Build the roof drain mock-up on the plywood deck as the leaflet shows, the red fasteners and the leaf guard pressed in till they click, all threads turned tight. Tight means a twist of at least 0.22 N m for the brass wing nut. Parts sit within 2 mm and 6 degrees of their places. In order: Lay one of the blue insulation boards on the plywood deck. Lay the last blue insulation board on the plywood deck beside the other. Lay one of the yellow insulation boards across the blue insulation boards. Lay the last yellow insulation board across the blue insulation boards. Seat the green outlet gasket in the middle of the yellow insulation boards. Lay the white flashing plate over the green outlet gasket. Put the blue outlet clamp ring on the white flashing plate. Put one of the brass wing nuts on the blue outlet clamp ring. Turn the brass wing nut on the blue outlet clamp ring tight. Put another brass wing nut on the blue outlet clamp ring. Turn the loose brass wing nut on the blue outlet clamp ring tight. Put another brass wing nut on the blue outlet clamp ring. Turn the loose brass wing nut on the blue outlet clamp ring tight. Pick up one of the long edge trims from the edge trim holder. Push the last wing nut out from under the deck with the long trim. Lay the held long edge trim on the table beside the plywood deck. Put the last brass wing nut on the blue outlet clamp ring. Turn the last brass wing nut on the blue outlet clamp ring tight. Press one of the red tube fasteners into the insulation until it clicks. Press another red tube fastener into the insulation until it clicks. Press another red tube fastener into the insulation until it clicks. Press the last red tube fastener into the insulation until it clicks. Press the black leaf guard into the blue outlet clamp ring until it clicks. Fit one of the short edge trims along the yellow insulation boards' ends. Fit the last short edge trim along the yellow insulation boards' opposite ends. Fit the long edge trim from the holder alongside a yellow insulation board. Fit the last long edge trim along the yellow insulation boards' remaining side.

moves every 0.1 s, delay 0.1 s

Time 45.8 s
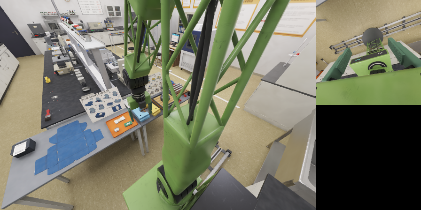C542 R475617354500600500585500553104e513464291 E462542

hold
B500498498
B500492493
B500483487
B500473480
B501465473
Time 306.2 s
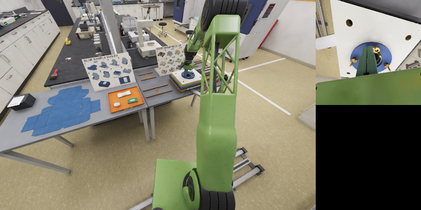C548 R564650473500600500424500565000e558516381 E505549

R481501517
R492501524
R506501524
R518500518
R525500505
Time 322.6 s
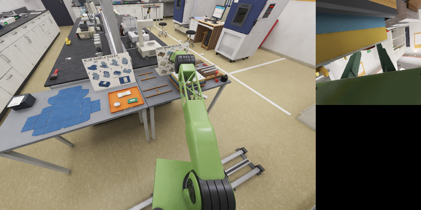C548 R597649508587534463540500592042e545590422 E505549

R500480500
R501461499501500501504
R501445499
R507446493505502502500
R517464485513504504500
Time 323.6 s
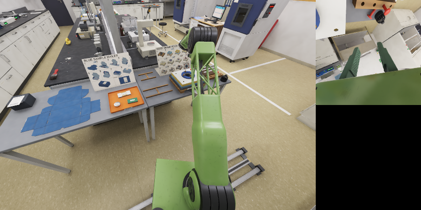C548 R615624491573562473556467576046e561542401 E505549

R543506460531517517500
R545505460531520518500
R547504468530522520500
R550503486529524523500
R553506506527525524500
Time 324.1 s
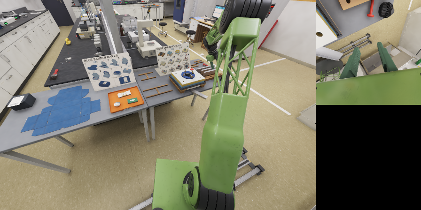C548 R640626474540591496589462524046e586517377 E505549

R551515523522523523500
R543526528517519520500
R527546521510512513500
R512559511505505506500
R502560505
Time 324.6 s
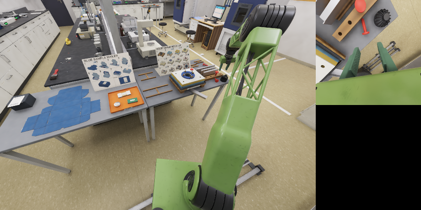C549 R659645483514598513599487488046e607530381 E505549

R501551501
R500538500
R499524501
R499511500
R500503500
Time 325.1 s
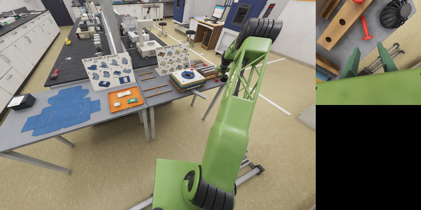C549 R659663483514598514599488489046e610538386 E505549

hold
hold
hold
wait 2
R501510502
R503521503
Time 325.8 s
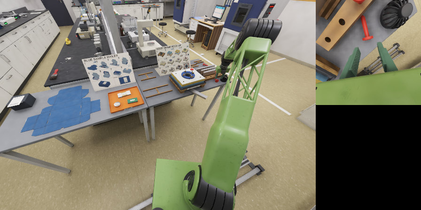C548 R659664484514598514599488489046e610539387 E505549

R504527504
R504524504501499500500
R503519503
R502515502
R501508501
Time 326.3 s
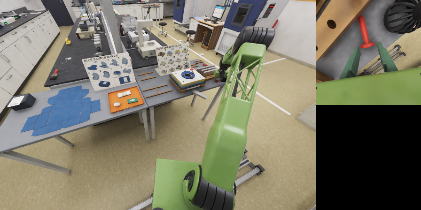C548 R661676485514598514599488490046e612547390 E505549

hold
R500499500
R500500500500500500477
hold
hold
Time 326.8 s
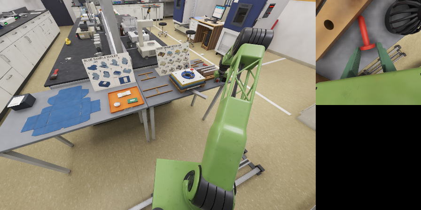C548 R661676485514598515599488490035e613547391 E505549

hold
hold
hold
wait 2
R500489500
R498478500500501501500
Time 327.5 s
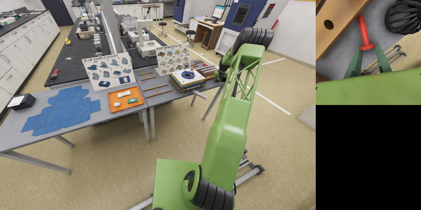C549 R661676485514598514599488490033e612546390 E505549

R490470499499505506500
R479470498497510512500
R465465497494517520500
R453460496492523526500
R448459496489525529500
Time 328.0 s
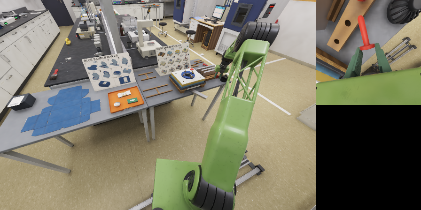C548 R650659484495600508595508470033e610540387 E505549

R447457495486525530500
R447457495482524529500
R448457495480523528500
R451463494478522528500
R456471492477521527500
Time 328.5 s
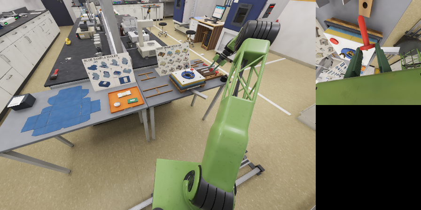C549 R621636482447585494559532426033e610541387 E505549

R463483491476520527500
R469492489475518526500
R477499489476515524500
R482503490479512521500
R488504492484508516500
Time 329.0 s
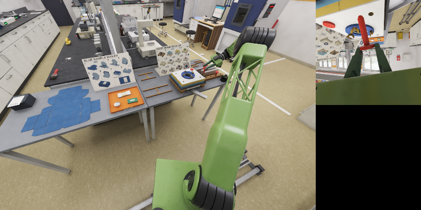C549 R604629476413548489519512403033e615548390 E505549

R492503495489505511500
R496502497494502506500
hold
hold
hold
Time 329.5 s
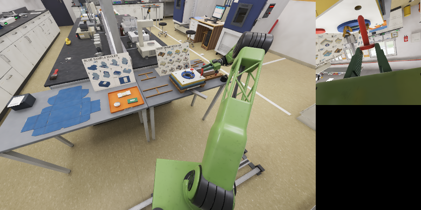C549 R601630474407534489512500401033e616551392 E505549

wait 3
R499507500
R498513500501501500500
R499515500
R500514499
R500520500
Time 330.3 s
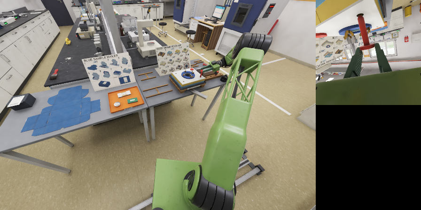C548 R601635474407534490511501401033e617554393 E505549

R500526500
R500526500
R500522500
R500516500500500499500
R500512500
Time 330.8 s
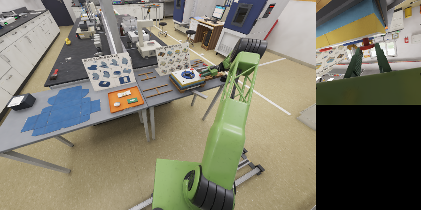C548 R601647474407534490511501401033e618561396 E505549

R500508500
R500508500
hold
hold
R500504500
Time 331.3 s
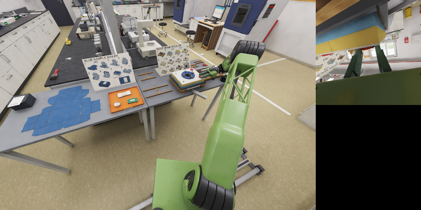C548 R601649474406534490511501401033e619562396 E505549

R500502500
R500501500
hold
hold
R500500500500500500500
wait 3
R500500500500500500510
R500500500500500500509
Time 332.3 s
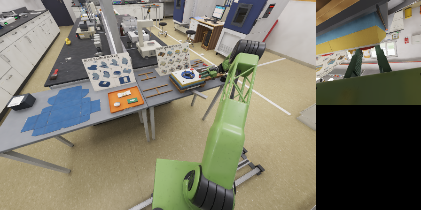C549 R601649474407534490511501401033e619561396 E505549

hold
hold
R500495500
R501483500500500498500
R507476504502500493507
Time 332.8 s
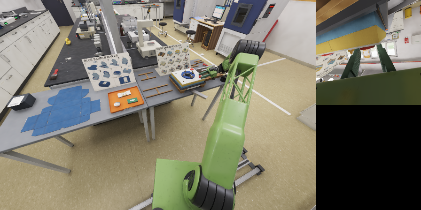C549 R601648474407534490511501401042e618559395 E505549

R522478513506498483500
R539488523508497474500
R553498531509496470500
R561506537509496469500
R565510539508495468500
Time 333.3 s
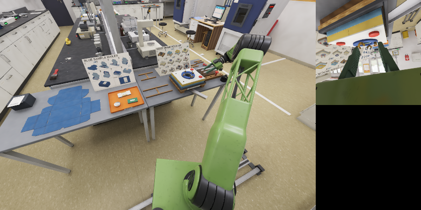C548 R620640485428569492518507402049e618557394 E505549

R566507539508495468500
R567507540507494468500
R564507537506494469500
R556507532505495472500
R543508524504495476500
